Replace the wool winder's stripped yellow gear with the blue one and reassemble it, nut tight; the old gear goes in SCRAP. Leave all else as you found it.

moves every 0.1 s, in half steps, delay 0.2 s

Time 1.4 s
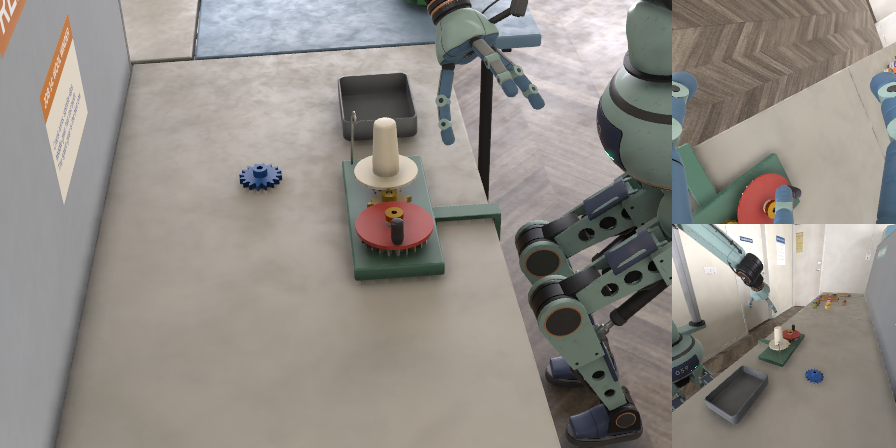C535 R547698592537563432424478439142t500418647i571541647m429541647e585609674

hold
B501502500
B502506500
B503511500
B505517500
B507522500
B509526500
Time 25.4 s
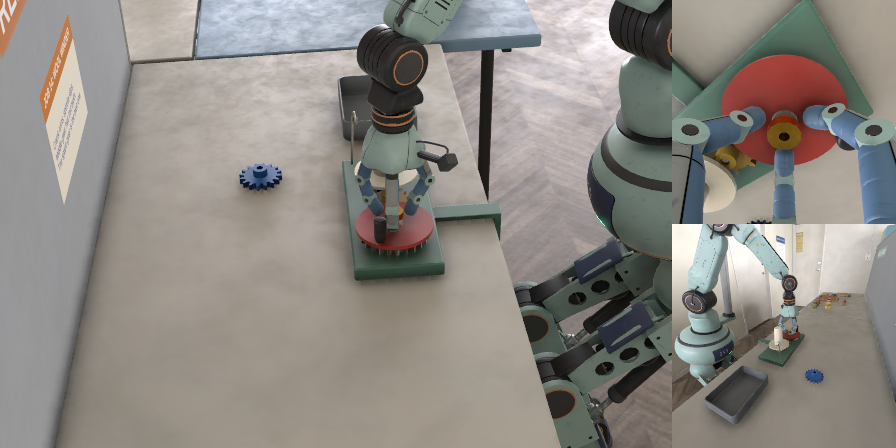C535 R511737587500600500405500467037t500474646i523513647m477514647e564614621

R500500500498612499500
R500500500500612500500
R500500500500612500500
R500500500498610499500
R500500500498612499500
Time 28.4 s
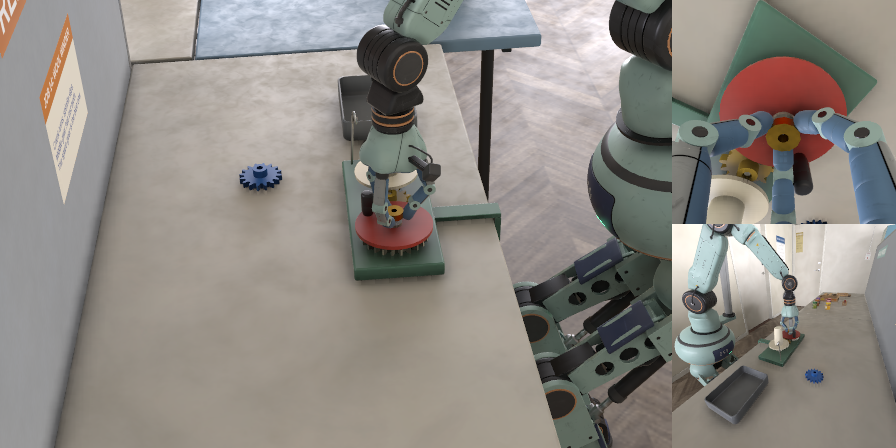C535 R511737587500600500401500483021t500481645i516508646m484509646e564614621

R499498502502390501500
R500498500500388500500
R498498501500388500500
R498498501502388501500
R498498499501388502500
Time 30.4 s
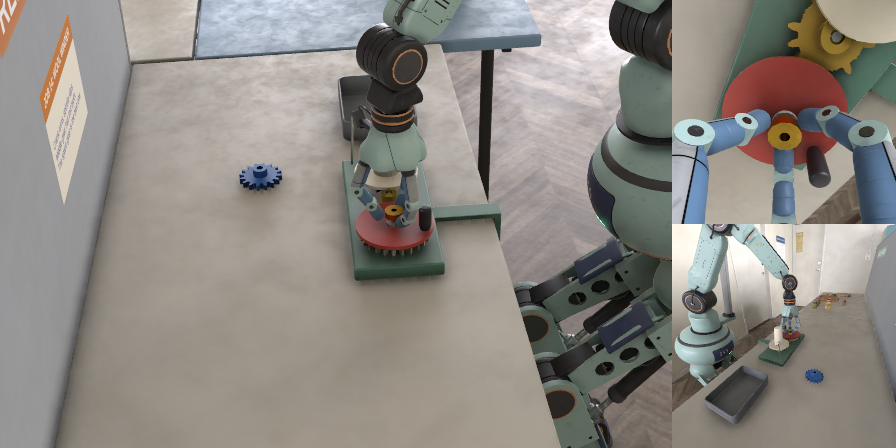C535 R510737587500600500600500491029t500477646i520511646m480511646e564614621

R500500500498612499500t500498501i502501500
R500500500500610500500m499501500
R500500500500610500500t500498501
R500500500498612499500
R500500500498612499500
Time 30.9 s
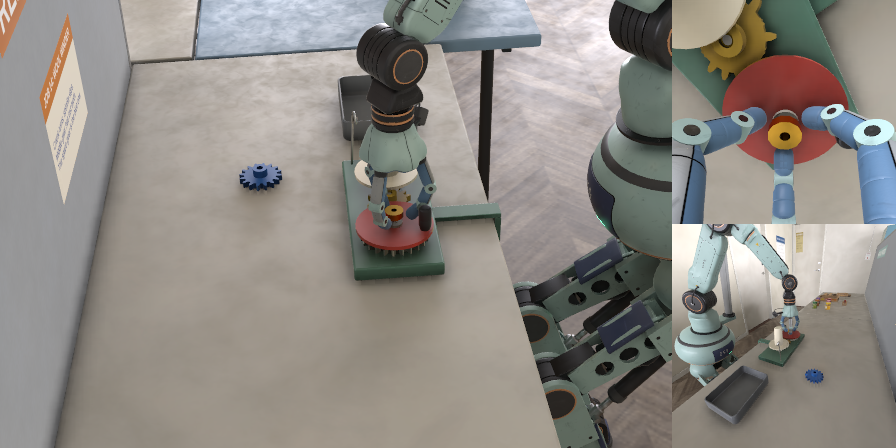C535 R510737587500600500543500410035t500475646i522513646m478513646e564614621

R500498500498614499500
R500498500501612498500
R500500500501610498500
R500500500498610499500
R500500500498612499500
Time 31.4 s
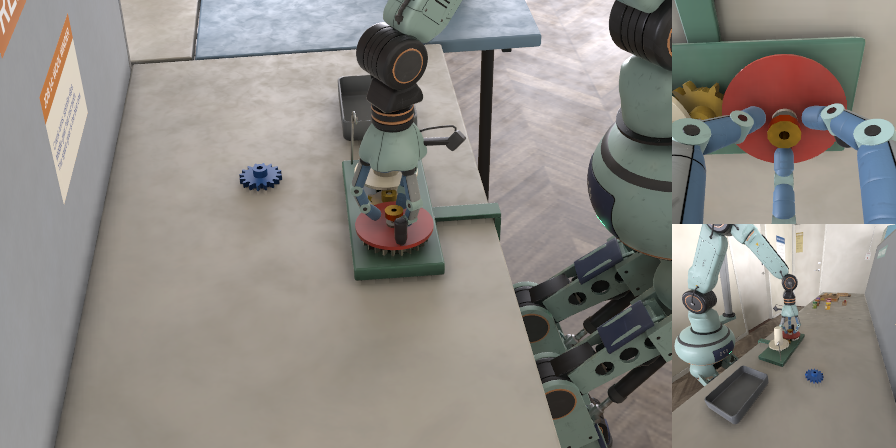C535 R510737587500600500443500418036t500474647i523513646m477513646e564614621

R500500500500612500500
R500500500500612500500
R500500500498612499500
R500500500498612499500
R500500500500612500500
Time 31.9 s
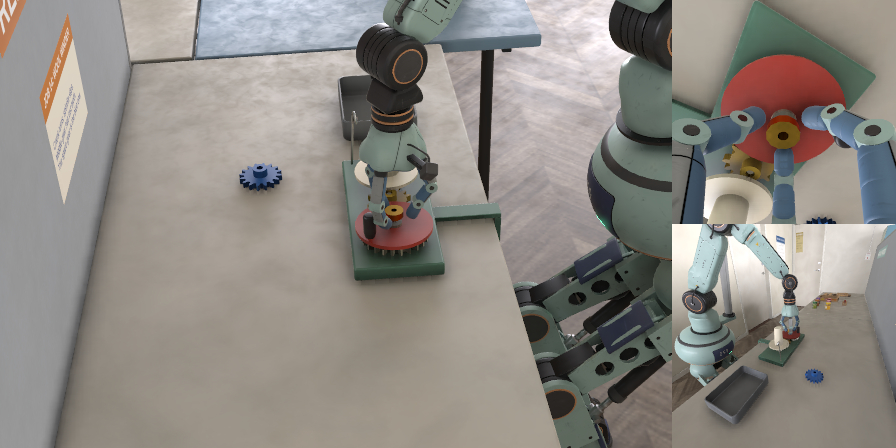C535 R510737587500600500400500507036t500474647i523513646m477513646e564614621

R500498500500610500500
R500498500500612500500
R500500500498612499500
R500500500498612499500
R502500501500612500500
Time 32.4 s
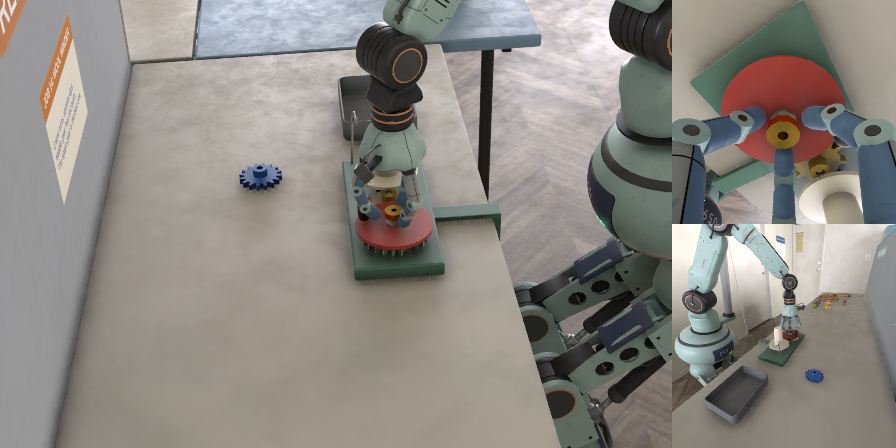C535 R510736587500600500456500590036t500474647i523513646m477513646e564614621

R500500500500612500500t500505500i496498500m504498500
R500500500500612500500
R500498500500606500500t500505500i496498500m504498500
R500498500500568500500t500505500i496498500m504498500
R500500500t500502500i498499500m502499500
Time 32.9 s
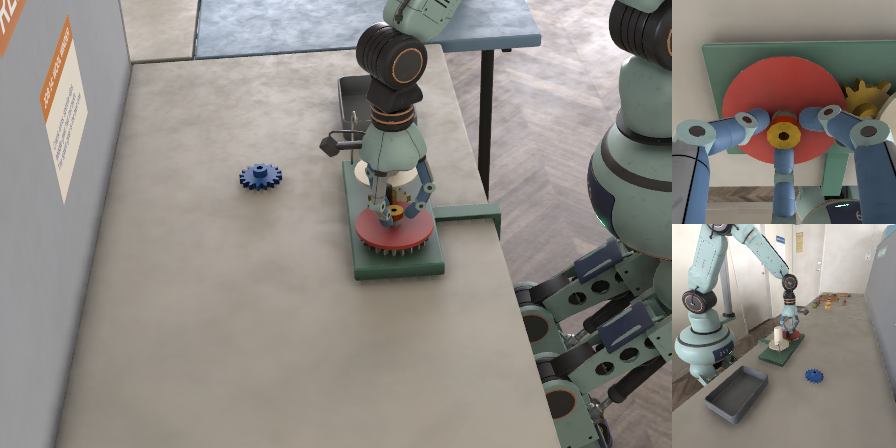C535 R510736587500600500555500583029t500478647i520511647m480511647e564614621

Rt500504498i494497498m506496498
Rt500508496i489494495m511493495
R500500500500492500500t500511494i486492492m515491492
R500500500500456500500t500510495i487493493m513492492
R500500500500416500500m513492493
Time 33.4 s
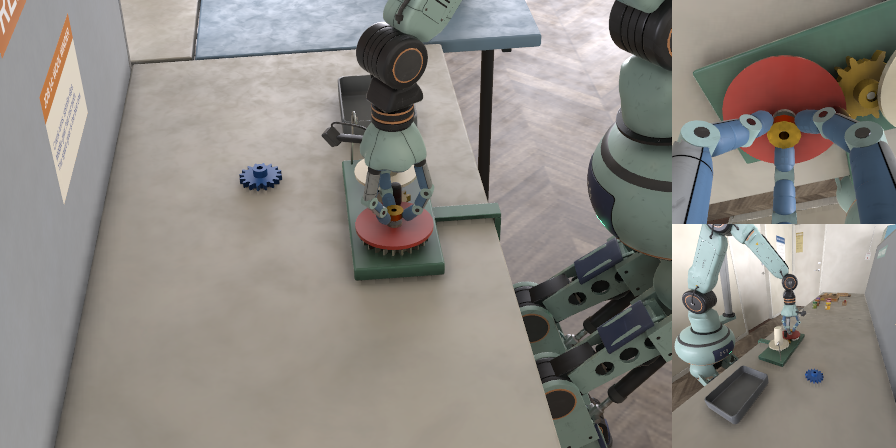C535 R510736587500600500570500571022t500481646i516509646m483510647e565614621

R500498500500398500500i489492494
R500498500500396500500t500511495i487491493m515492492
R500498500500392500500t500513494i485490491m517491491
R500498500500392500500t500515493i484489490m519489489
R500498500500394500500
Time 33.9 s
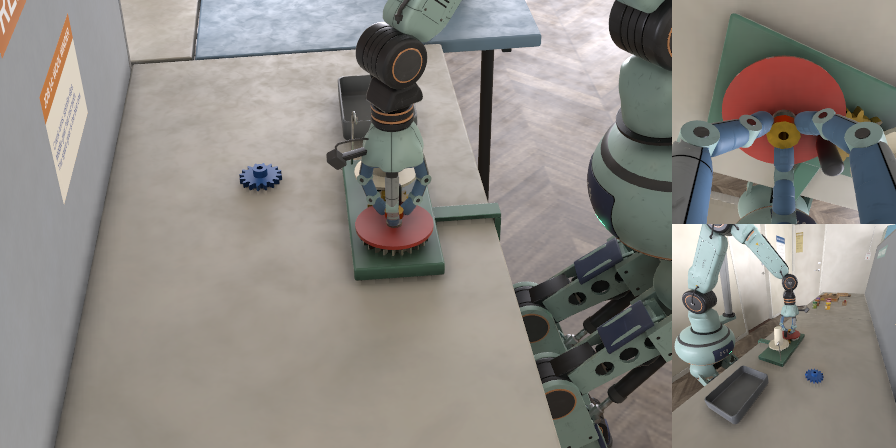C535 R510736587500600500496500600021t500482646i516510646m483510646e565614621

R500498500499394502500
R500498500501394502500
R500498500502394501500
R500498500500392500500
R500498500500394500500
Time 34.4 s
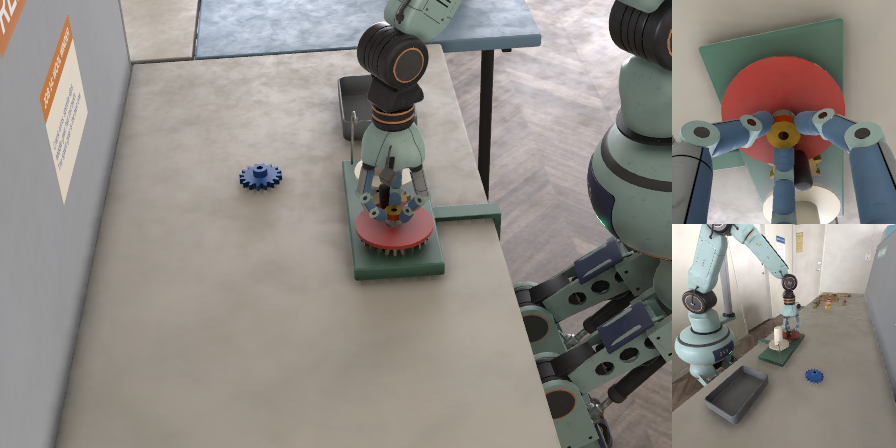C535 R510736587500600500420500560021t500482646i515509645m483510646e565613621

R500498500502392501500
R500498500502390501500
R500498500500394500500
R499498502500394500500i485488490
R499498502502392501500
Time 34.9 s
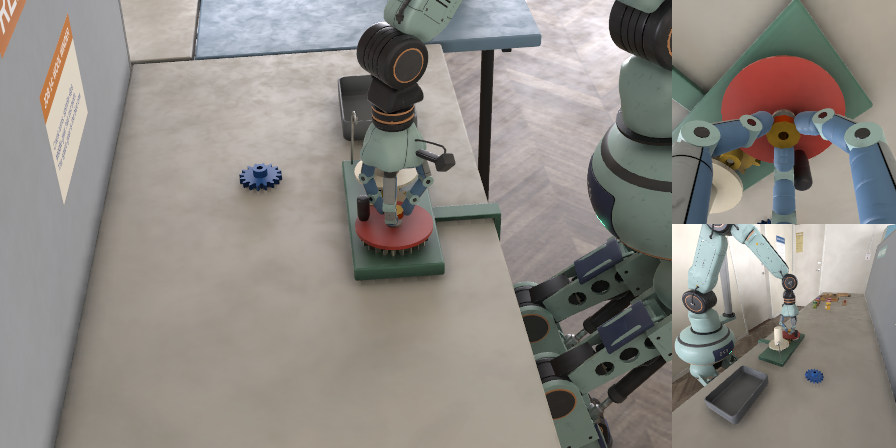C535 R511736587500600500410500456021t500482646i515509645m484510646e565613621

R500498500502394501500
R500498500500394500500
R500498500500394500500
R500498500500394500500
R500498500502394501500
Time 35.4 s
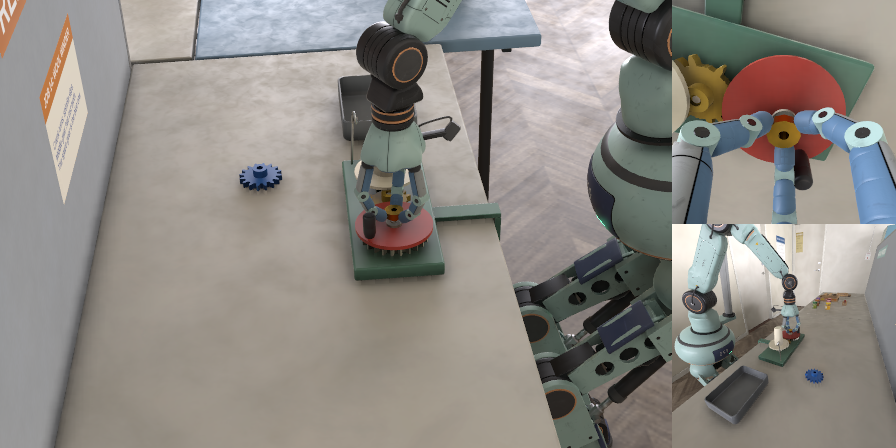C535 R511736587500600500479500402021t500482646i516509645m484510646e565613621

R500498500501394502500
R500496500499392502500
R498496499500394500500
R498496499502394501500
R500494500502394501500
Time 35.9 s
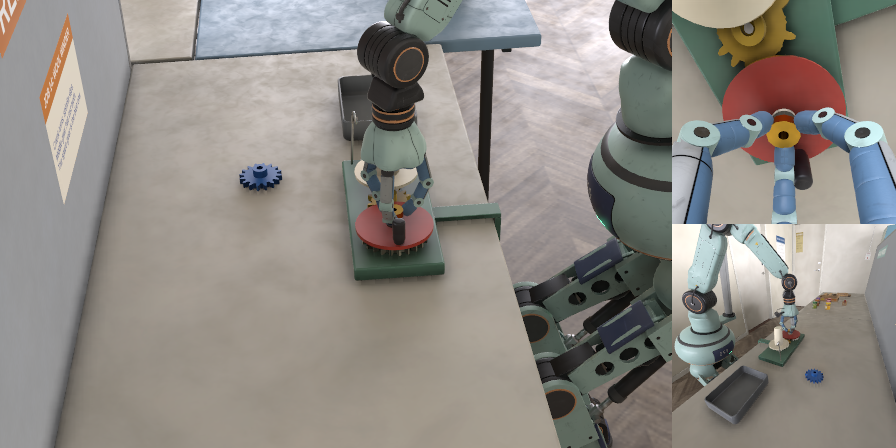C535 R511736587500600500577500437021t500482646i516509645m484510646e565613621

R500494500500400500500
R500498500500436500500m517488490
R500500500500476500500
Rt500512494i487490492m514489492
Rt500510496i490492494m511491494
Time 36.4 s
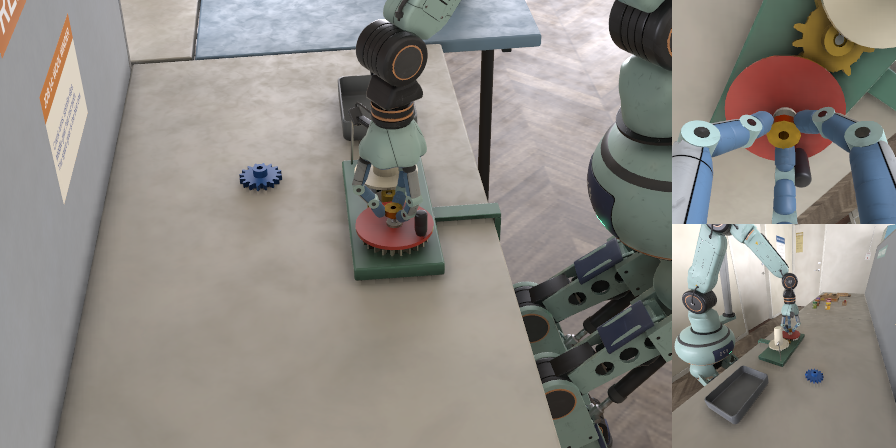C535 R510735587500600500600500509021t500482646i516508645m484510646e565613621

R500498500500502500500
R500490500500508500500
R500480500500516500500t500511495m511492494
R502470501500526500500
R500460500500532500500
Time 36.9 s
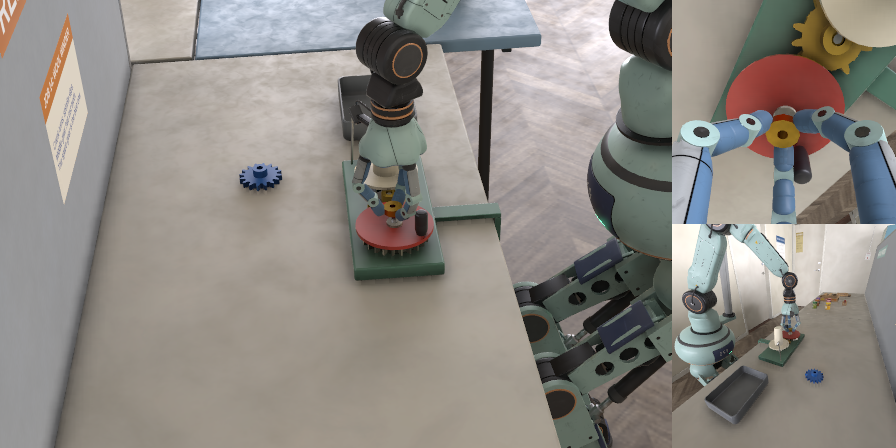C535 R510734587500600500600500505022t500481646i517508645m484509646e565613621

R500456500500536500500
R496458501500538500500
R478472497500538500500t500512494i489493494m512491493
R456486493500538500500t500514494i487492493m514490492
R441500488500538500500t500515492i485490491m516489490
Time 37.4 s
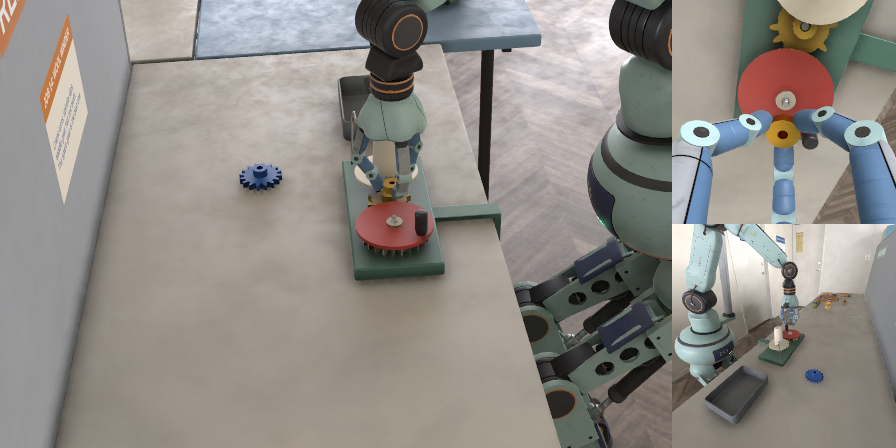C535 R510723587500600500597500474022t500481646i517508645m484509646e570609624

R435506488500536500500t500516492i484489491m516488490
R431508487500536500500
R431510487500538500500t500511495i490493495m510492494
R435518487500538500500
R441528488498538501500
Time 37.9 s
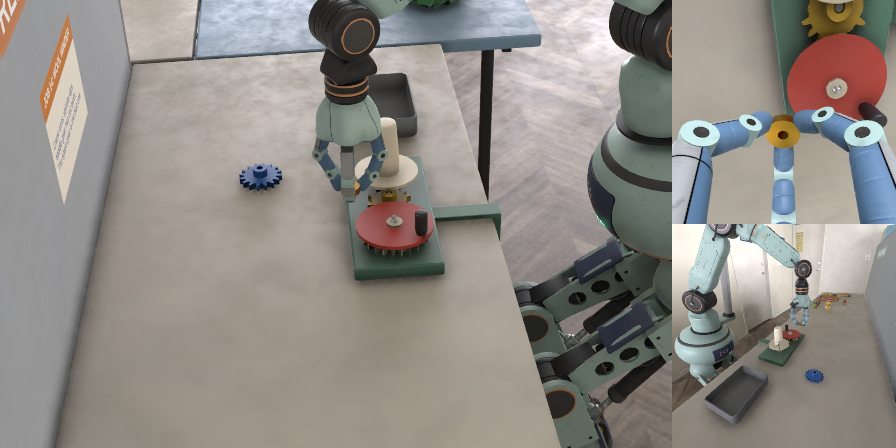C535 R495724585500600500584500445021t500481646i516508645m484509645e561616620

R449536491499538502500t500512495i489492494m512491494
R456542493499536502500m512491493
R474544496499536502500t500511495i490492494m511491494
R490544499499536502500
R498542499500536500500
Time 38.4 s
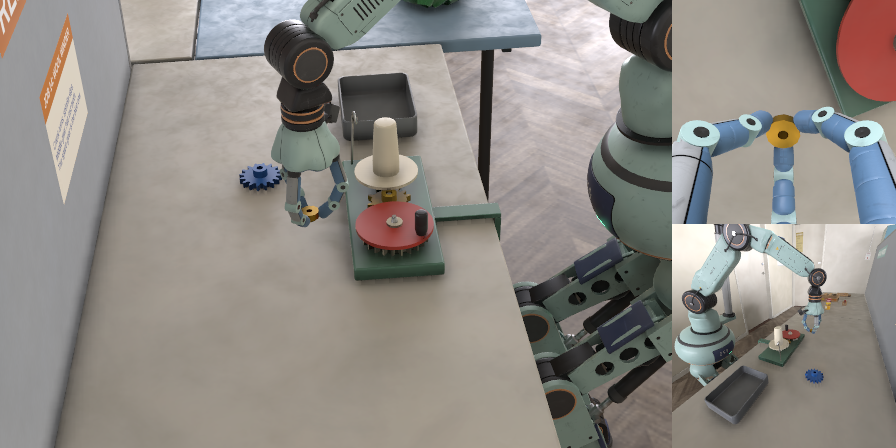C535 R479733582500600500556500417022t500481646i516508646m483509646e549628616

R501540498500534500500
R500536500500530500500
R502532501499524502500
R500526500499518502500
R500522500498512499500
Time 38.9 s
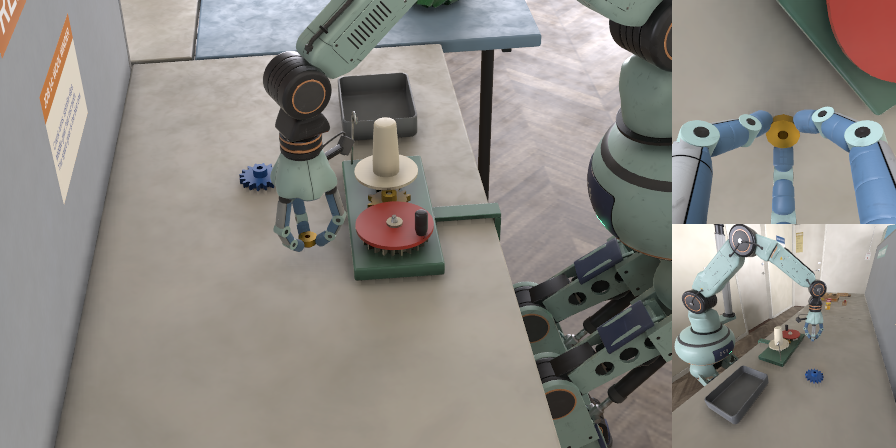C535 R479744582500600500528500404022t500481646i516508645m483509646e545634614

R500522500
R500522500t500509496i492494496m508494495
Rt500503499i497498499m503498499
R500504500t500499500i501501500m499500500
Rt500497500i503501500m497501500
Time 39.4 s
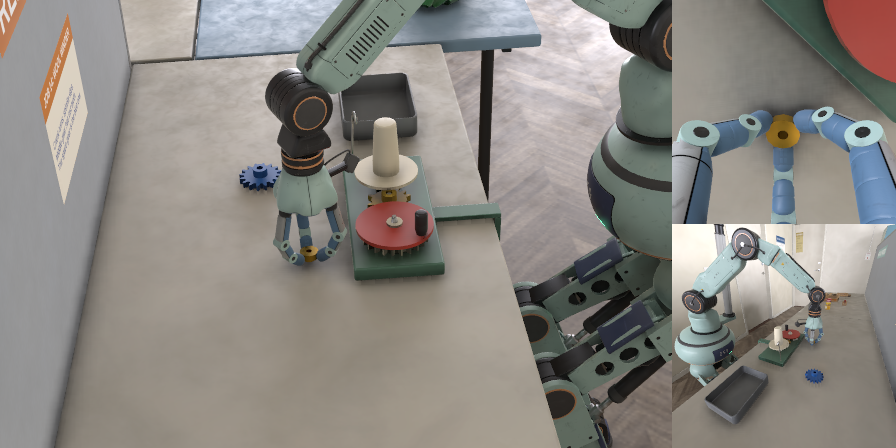C535 R479750581500600499521499402022t500481646i516508646m483509646e543636613

Rt500495500i504502500m496502500
Rt500488500i510506500m490506500
Rt500490500m492505500
Rt500494500i506505501m494504501
R500498500502502501500t500496500i505504501m495503501
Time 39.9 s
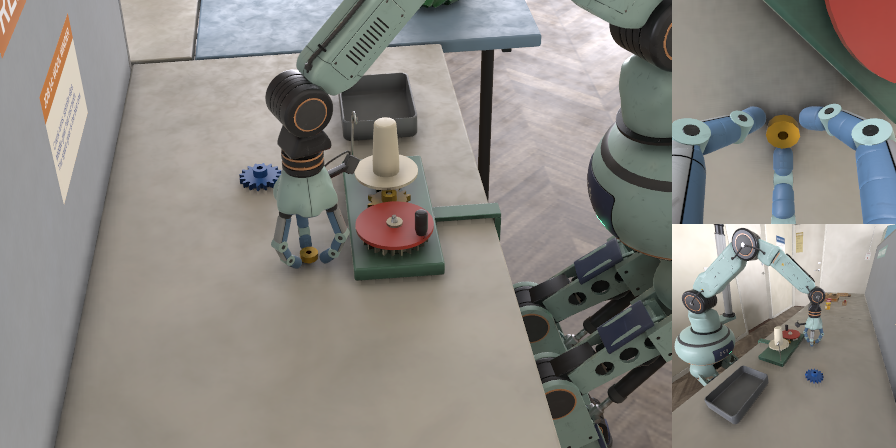C535 R479750581500600499521499402038t500472647i523512646m476513646e543637613

R500486500500508500500t500485500i514509500m486508500
R500470500500514500500t500484500i515509500m486509500
R499454502500524500500
R500442500500530500500
R500436500500534500500t500498500
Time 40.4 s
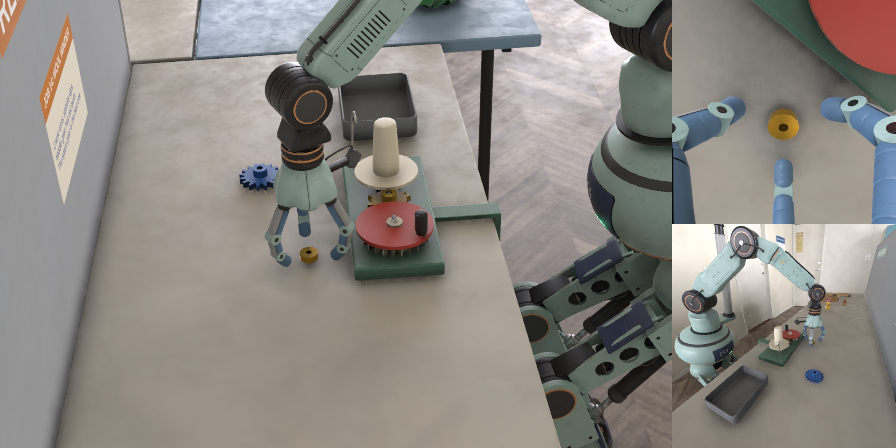C535 R479746582500600500514500401073t500455647i539522647m462522647e544635613

R502432501500536500500
R502432501500536500500m499500500
R508436500500536500500t500494500i505503500m495503500
R532454505498534499500t500483500i515509500m484509500
R560472510499534498500t500474500i522513500m477513500
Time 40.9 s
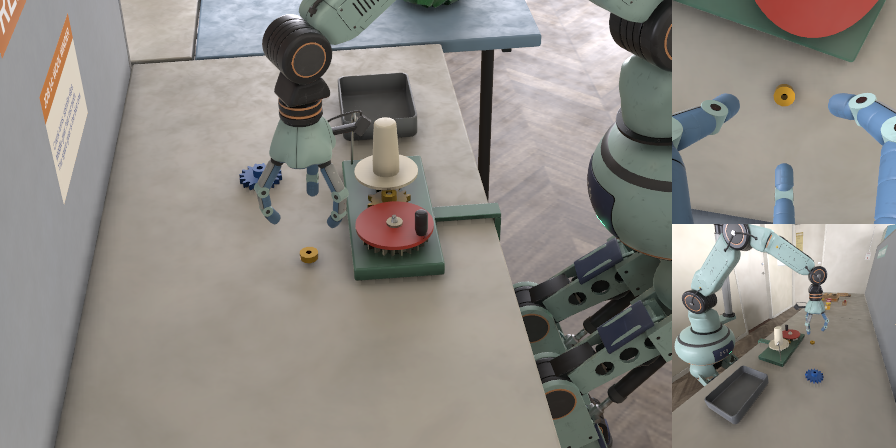C535 R479728582499600500481500402081t500451647i542524647m458524647e549628616

R581488514501536498500t500480500
R593498518500536500500
R595502518500532500500
R587506516501530498500t500499500
R565526512501522498500
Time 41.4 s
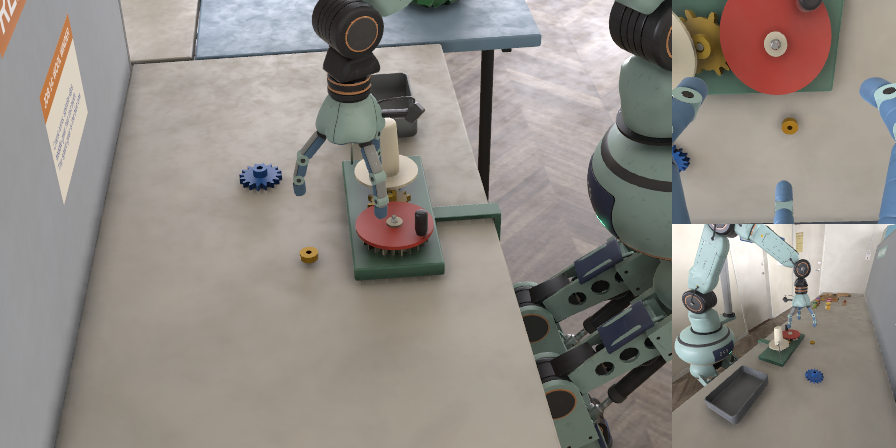C535 R498723585499600500450499414133t500426647i564537647m435537647e562615621

R538546507501514498500
R516558503
R504558499
R500550500
R500540500
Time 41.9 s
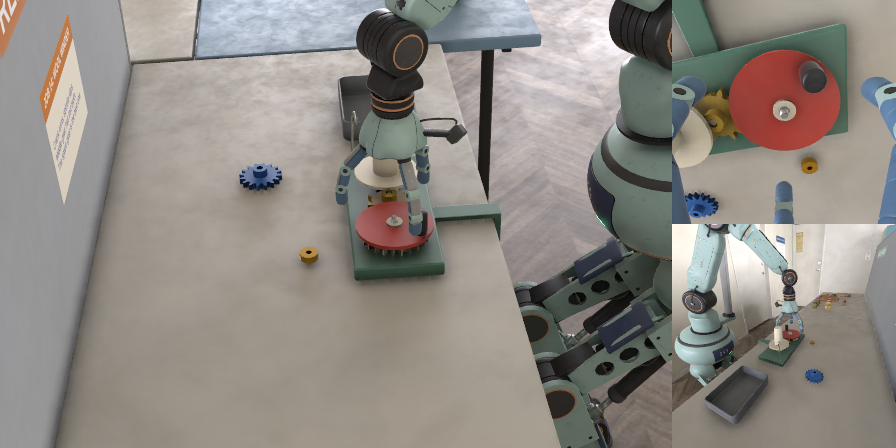C535 R510733587500600500437500422134t500425647i565537647m435537647e567612622

R500530500
R500520500t500507500i495497500m505497500
R500512500t500513500i490494500m510494500
Ri490494500m510494500
Rt500507500i496498500m509495500
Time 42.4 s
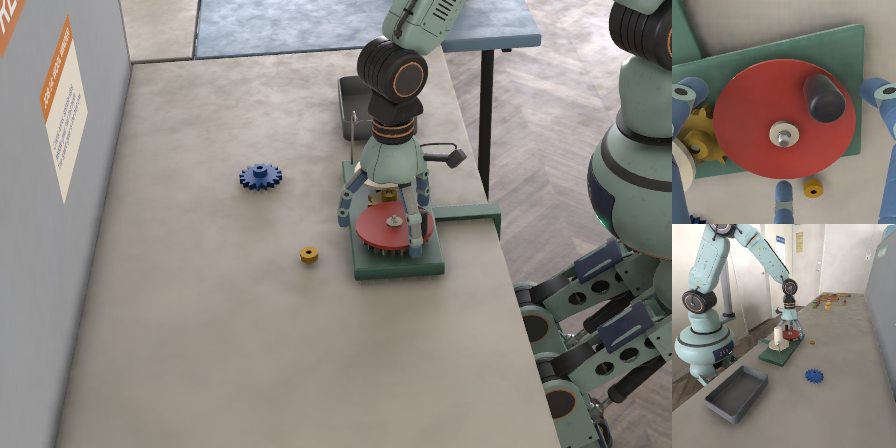C535 R511742587500600500438500422127t500429647i562536647m438536647e562616619

Rt500499500m504498500
Rt500496501i495497501m504498501
Rt500503501i486492501m511494501
Rt500510501i479488500m519489500
R500500500t500512501i479488500m520489500
R500496500
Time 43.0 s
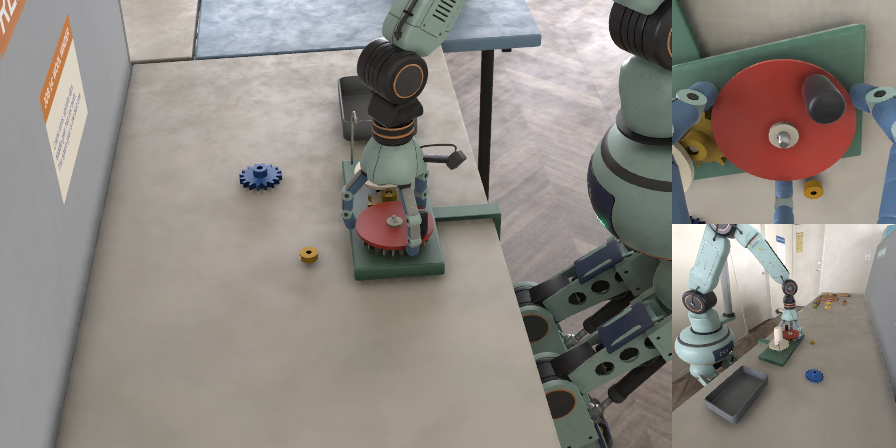C535 R510742587500600500438500422112t500434648i555531647m446531647e562616619

R500478500
R502458501
R502442501i480490500
R500438492
R499454462
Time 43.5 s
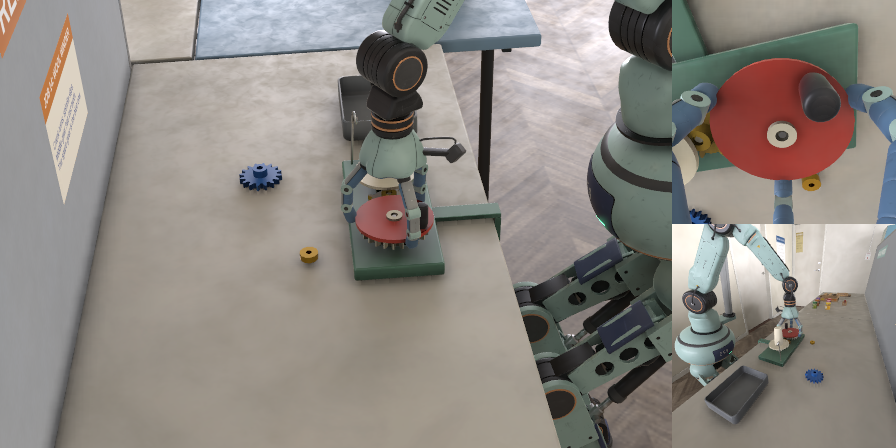C535 R510739587500600500438500422109t500435648i554530647m447530647e564614620

R496478430
R494500410
R493512400
R495522398498500499500
R496528403
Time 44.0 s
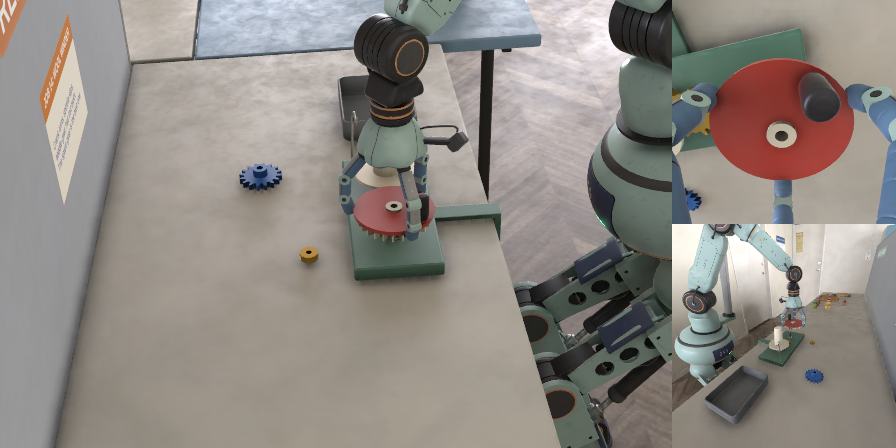C535 R510729574500600501438501422109t500435648i554530647m446530647e566614617

R494532408
R494532417
R496536438i480491500
R499542462
R499542483
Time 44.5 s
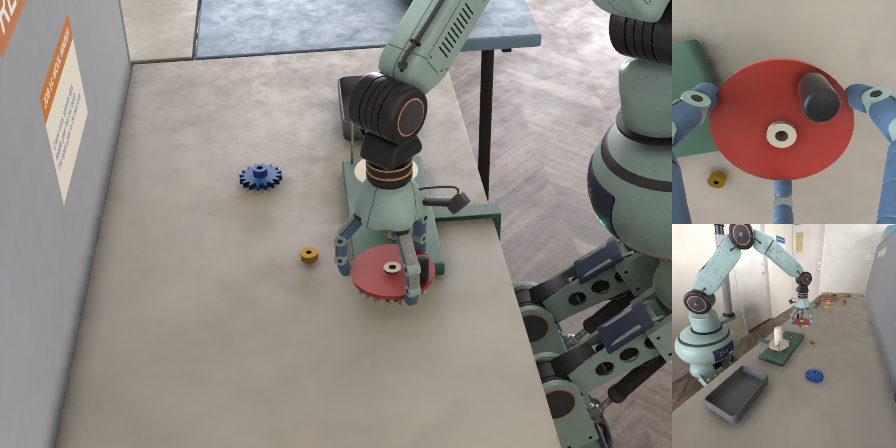C535 R508735550501600501438501422109t500435648i554530647m446530647e559626601

R499536496
R500528500
R500522500t500508501i485494500m515493500
R500514500t500503500i495498500m505498500
Rt500499500i501501500m499501500
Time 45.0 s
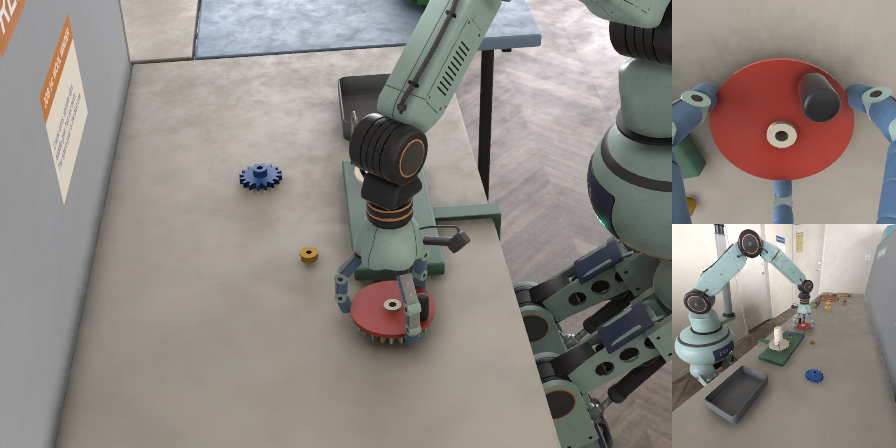C535 R508747543500600500438500422109t500435648i554530647m446530647e556633596

Rt500497500i503501500m497502500
Rt500495500i504502500m496502500
Rt500489499i511507500m489507500
Rt500492499i509506500m491506500
Rt500496499
hold
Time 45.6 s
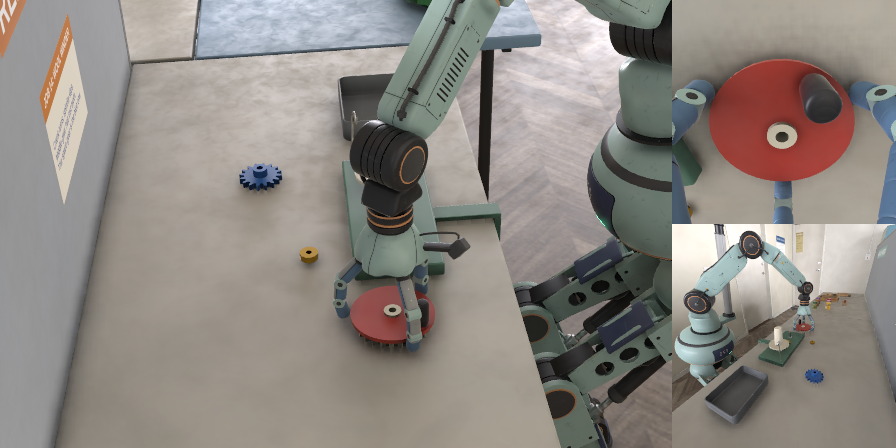C535 R508748543500600500438500422122t500429648i559533647m441533647e555634595

R500484500
R500462500
R499444502
R499434502t500503500i499500500m502500500
R501432511t500513500i490495500m510495500
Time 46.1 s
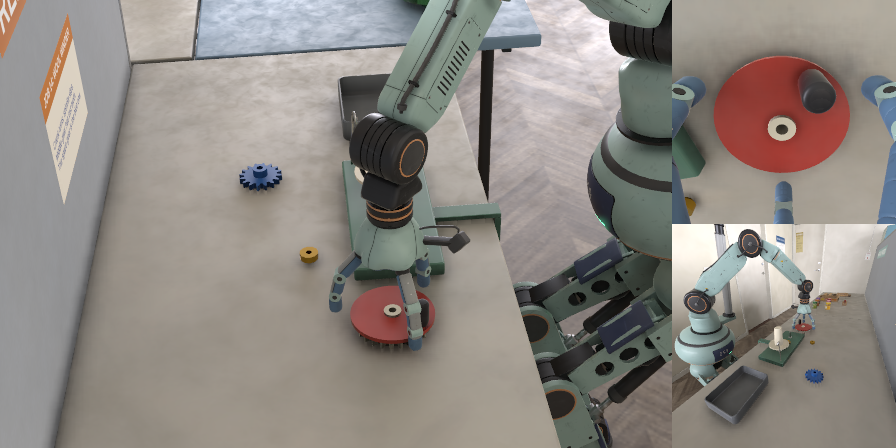C535 R508744543500600500438500422135t500425647i566537647m434537647e556632596

R501434523
R501444552t500509500i491495499m509495499
R500454582t500504500i491495500m509495500
R502462597t500503500i491495500m510494500
R501464601t500504500i490494500m510494500
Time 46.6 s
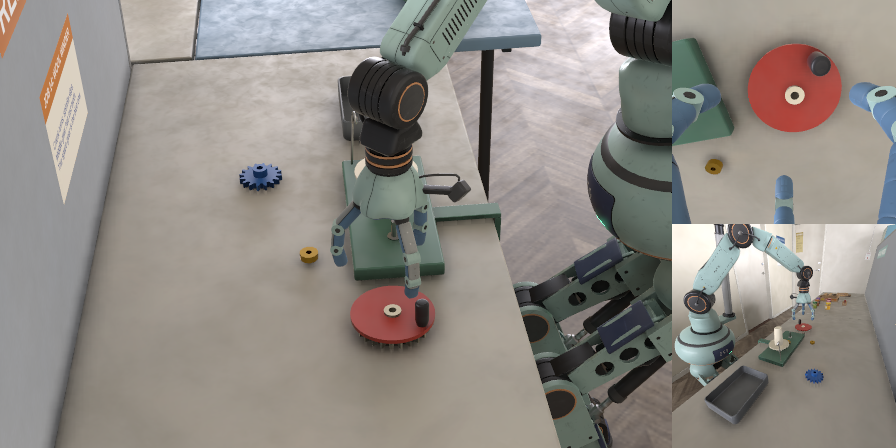C535 R508729547500600500438500422114t500436647i557533647m443533647e562622604

R500464602t500507500i490494500m510494500
R500462604t500508500i490494500m510494500
R500464604t500508500i490494500m510494500
R500466602t500508500i490494500m510494500
R500472604t500508500i495498500m504497500
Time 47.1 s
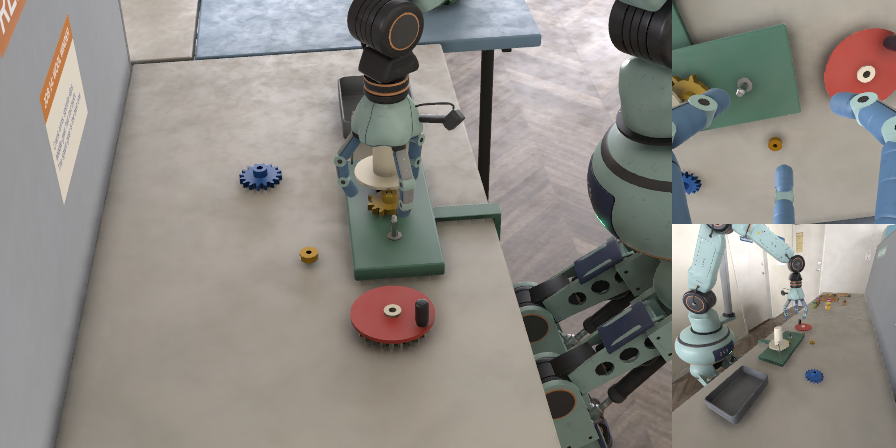C535 R508718573500600499438499422088t500443647i544525647m457525647e570610621

R501478607t500511500i495497500m505497500
R501484607t500512500
R500488604t500503499i493496498m507496498
R500504590t500501500i499499500m501500500
R499522571t500502500
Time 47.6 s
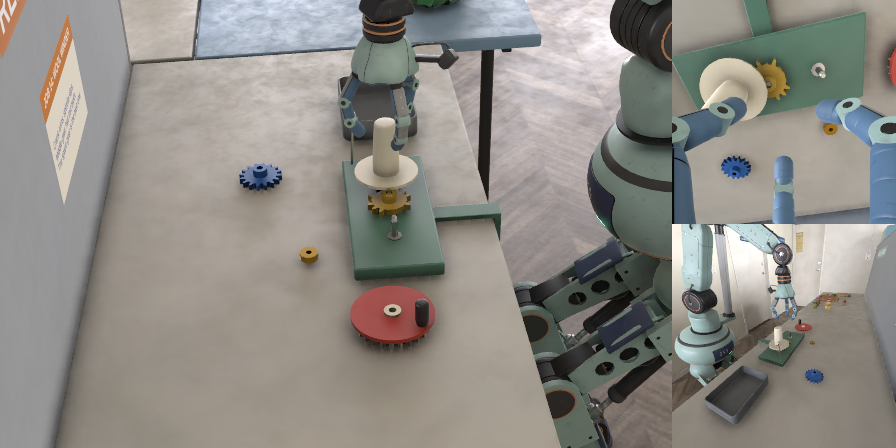C535 R508710605500600499438499422061t500459647i533519647m468519647e579604633

R499544544m498501501
R499558518t500503500i501501500
R499556504
R500546500
R499536498
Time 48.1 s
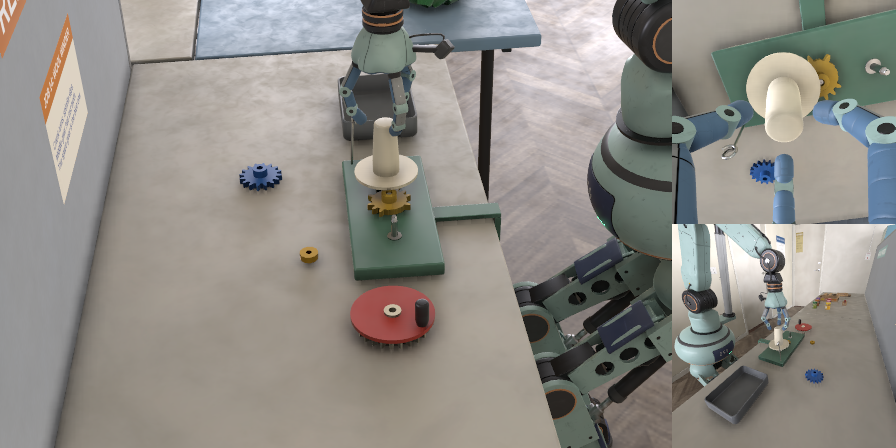C535 R509717621501600499438500422056t500463647i531518647m469518647e578604635

R501528498t500502500i498499500m503499500
R500516500t500512500i490494500m511494500
R500506500i490494500
Rt500512500i489494500m511493500
Rt500512500i489494500m510494500
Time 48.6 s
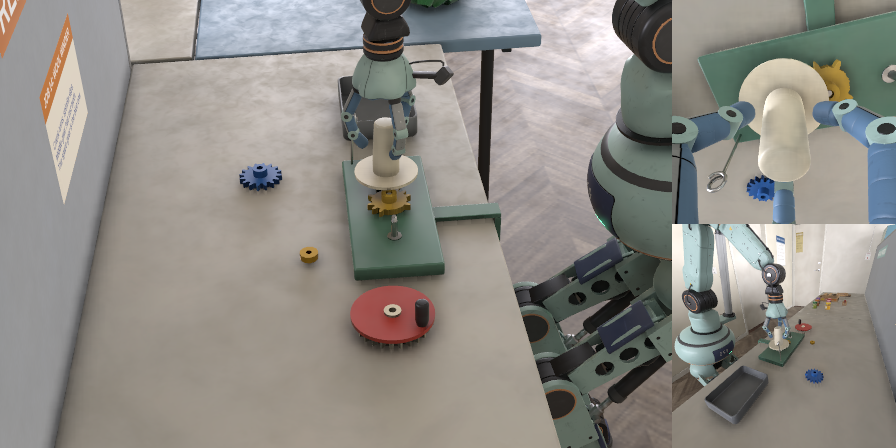C535 R509726620501600500438500422050t500467647i529517647m472516647e573607634

Rt500504498i495497497m506497497
Rt500509495i487492493m514492492
Rt500515491i480488487m521487486
Rm520488488
Ri480489490m519489490
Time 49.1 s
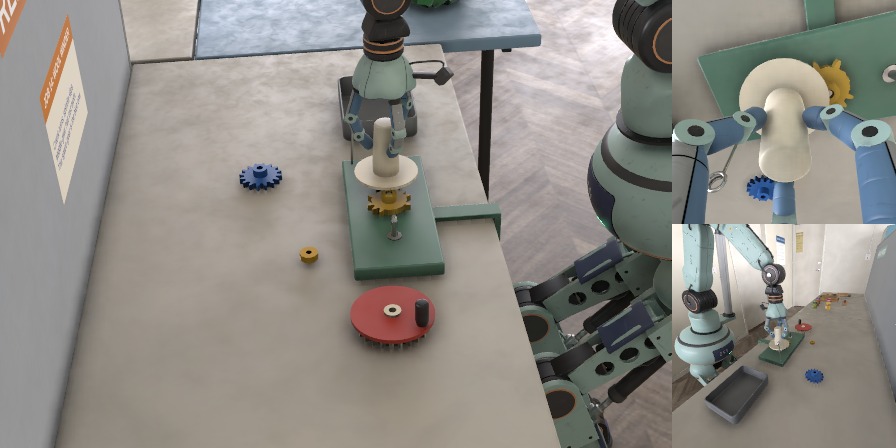C535 R509726620500600500438500422034t500475648i522513648m479513648e573607634

R500484500
R500464500
R500448500
R500438500
R487440494
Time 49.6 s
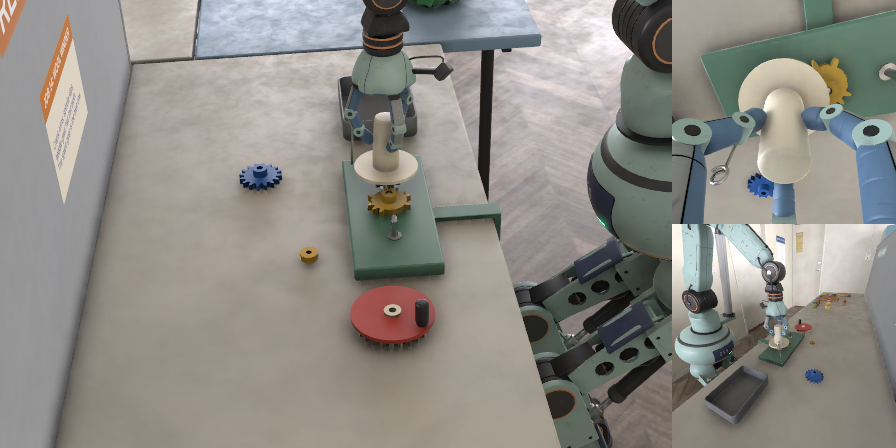C535 R508724620500600500438500422032t500476646i522512646m480512646e575606635

R471452487
R444474477
R420502467
R411526463
R413538463
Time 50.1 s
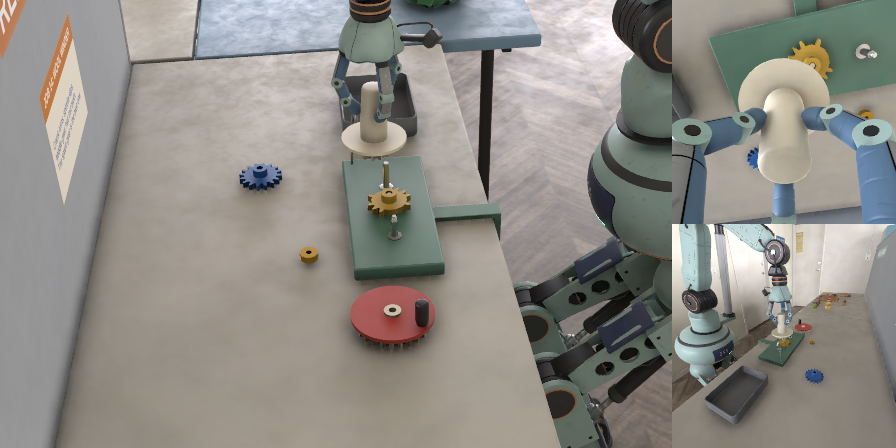C535 R504710618500600500438500422032t500476646i522512646m480512646e577605635

R419544465
R426544467
R444548477
R469552486
R487548494
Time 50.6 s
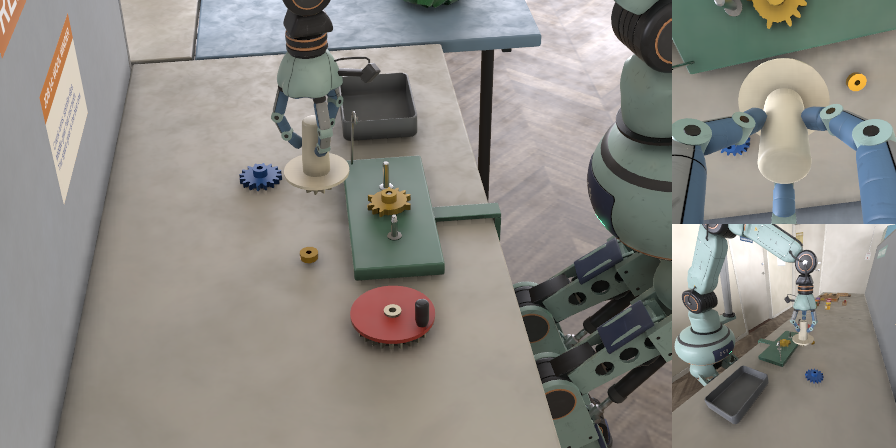C535 R480720608501600500438501422032t500476646i522512646m480512646e555619628

R496538499
R500532500
R500524500t500514494i482490491m517490491
R500514500t500506498i492495497m508495497
R500506500t500499500i501500500m499500500
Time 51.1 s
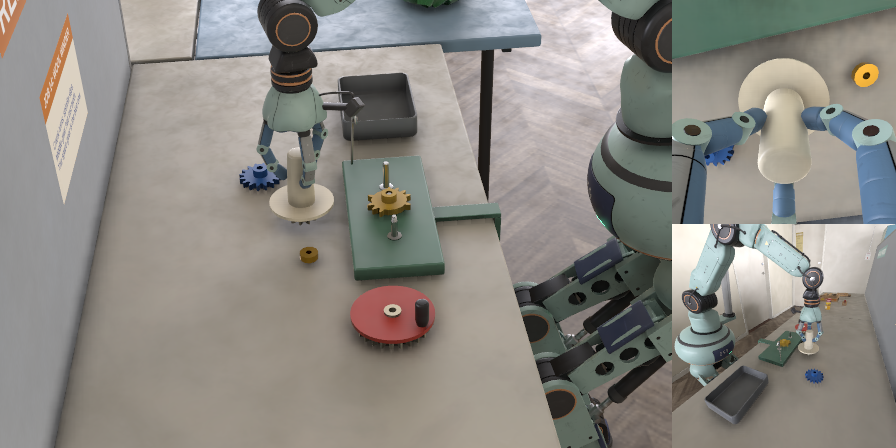C535 R475731606501600500438500422032t500476646i522512646m480512646e549625626

Rt500497500i502501500m498501500
Rt500496500i504502500m497502500
Rt500490500i509505500m490506500
Ri508505500
Rm493504500
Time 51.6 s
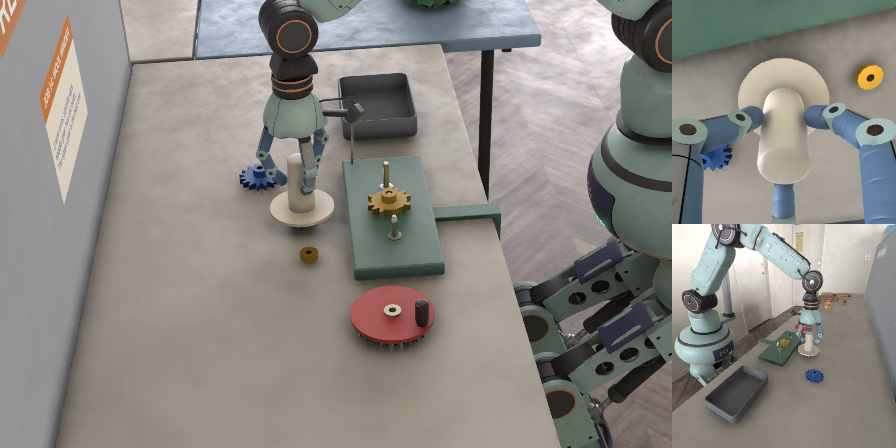C535 R475733606500600500438500422038t500473646i524513646m477513647e548626626

Rt500498500i502502500
R500490500
R500470500
R500450500
R502438501
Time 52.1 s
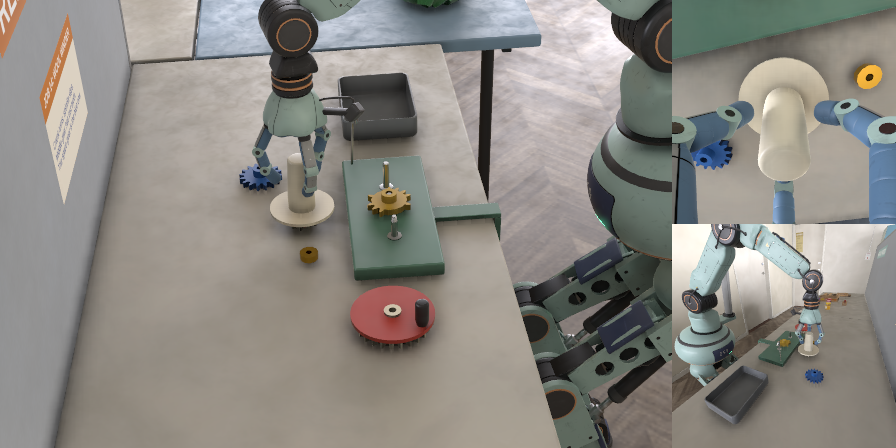C535 R475732606500600500438500422056t500464646i531518647m468518647e548626626

R510436501t500505500i496497500m505497500
R527442502
R552464501i496498500
R579492501t500502500i497498499m503498499
R596516502t500506498i492495497m508495497
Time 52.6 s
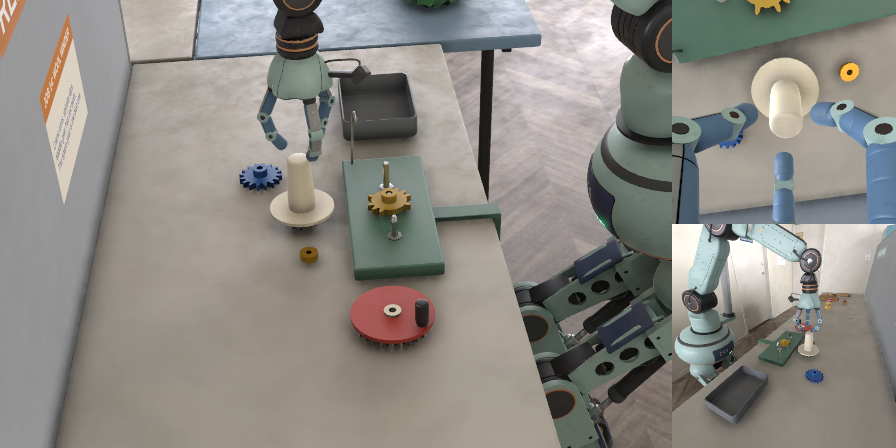C535 R479716607500600499438500422048t500468646i528516647m472516647e555619628

R597534502t500502499i497498499m503498499
R591546503t500506499i492496498m508496498
R575550502t500498502i503502502m496502502
R554556502
R529560500t500496501
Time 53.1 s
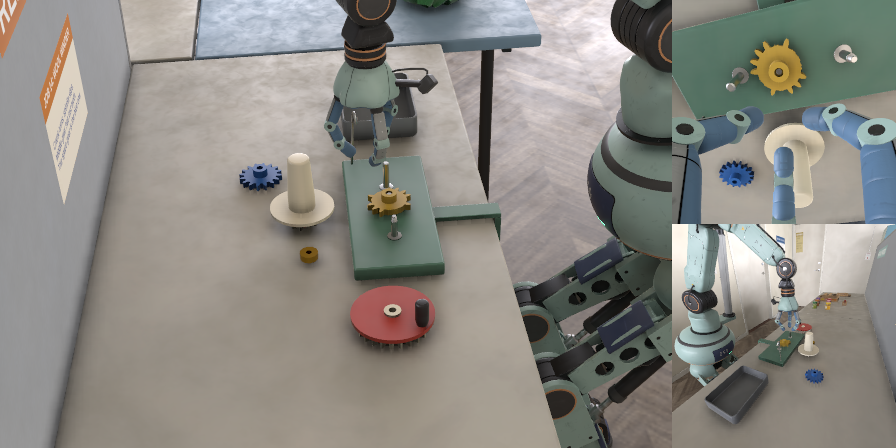C535 R504724607500600500438500422034t500473645i521512645m479512645e569609630

R511558499
R502546501m499501500
R500536500
R500528500
R500520500t500511500i491495500m510495500
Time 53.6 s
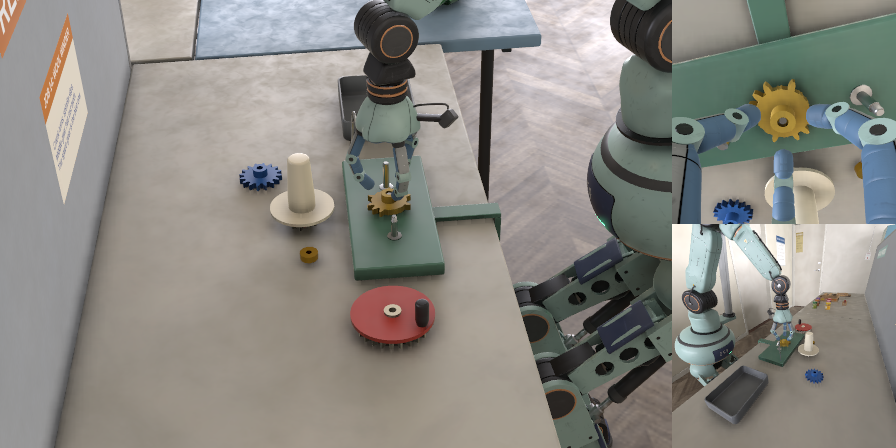C535 R509738607500600500438500422044t500470647i526515647m474515647e566611629

Rt500512500i490494500m511494500
Rt500512500i489494500m511494500
Rt500502499i497498499m503498499
Rt500506497i492496496m508495496
Rt500511495i487493493m513492493
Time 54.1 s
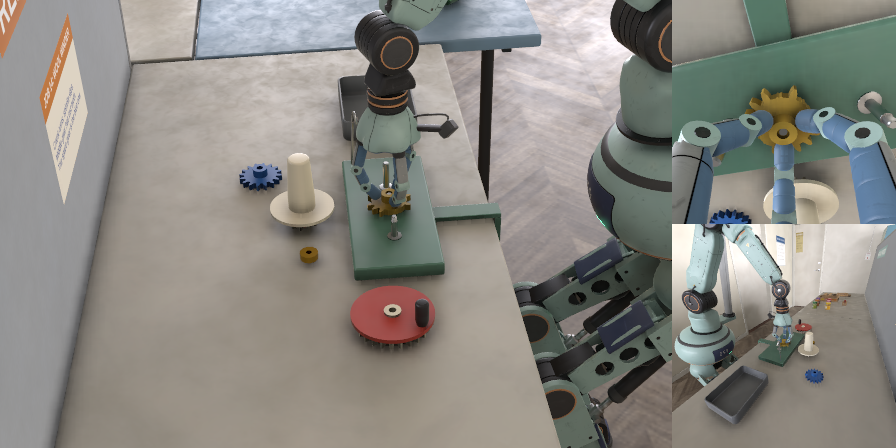C535 R510741607500600500438500422021t500482647i516509647m484510647e564613628

Rt500513494i484491491m516491491
Rt500512495
Ri486492492
R500490500
R500470500
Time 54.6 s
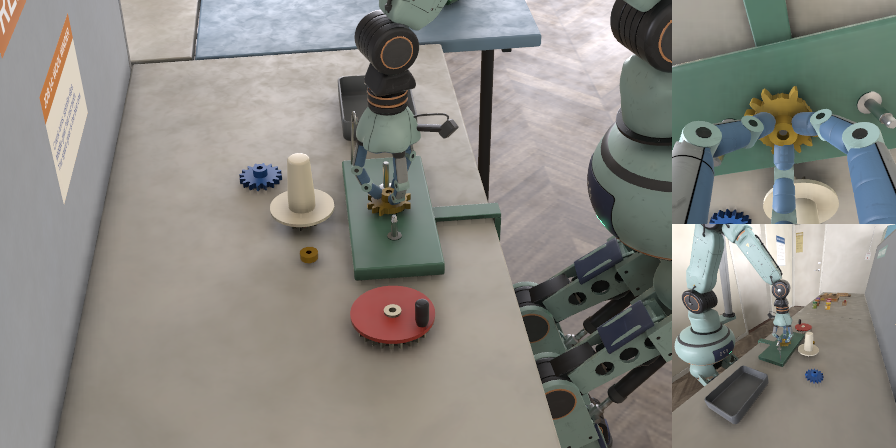C535 R510741607500600500438500422017t500483645i514508645m485509646e564613628

R499450502
R499438504
R499438516
R499444544
R499452571
